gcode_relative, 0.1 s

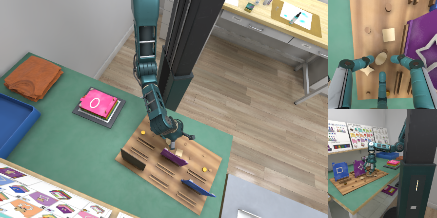R 5 380 59, -5 15 -99, 95 32 0, 46, tips 0 -31 152, 27 16 152, -27 16 152. Base. Camera 215 558 863, -25 -39 -89, -95 26 15

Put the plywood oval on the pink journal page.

G91 G1 X0.0 Y0.5 Z-10.0 A0.5 B0.0 C0.0 S45.9
